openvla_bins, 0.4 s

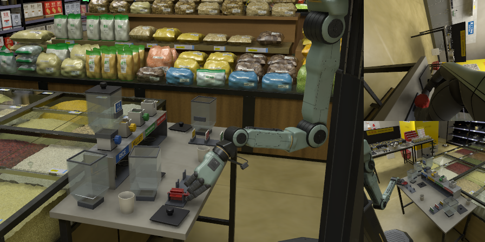R 32 261 1588, -61 67 42, -29 30 -91, 17, tips 20 30 148, 21 80 149, 8 52 87, -14 48 77. Base. Camera 1512, -1 -95 -32

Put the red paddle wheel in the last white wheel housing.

126 76 146 128 128 128 2 128 132 126 128 125 127 128 128 124 128 129 125 128 128 128
